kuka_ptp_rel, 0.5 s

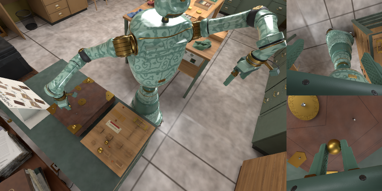R joints -50 35 64 96 97 -111 -93, 47 -654 133, 0 1 -100, 100 -5 0, 25. L joints 134 35 -113 91 161 -114 88, 444 194 507, 0 0 -100, 0 -100 0, 110. Torso joints 487. Base. Camera 638 -447 1008, -46 29 -84, 41 91 8

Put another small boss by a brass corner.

R: PTP_REL {A1 4.69, A2 3.49, A3 3.80, A4 -19.68, A5 -4.45, A6 3.36, A7 -43.19}
R: GRIP(0.0)
L: PTP_REL {A1 0.02, A2 0.14, A3 0.00, A4 0.11, A5 -0.03, A6 0.01, A7 -0.02}
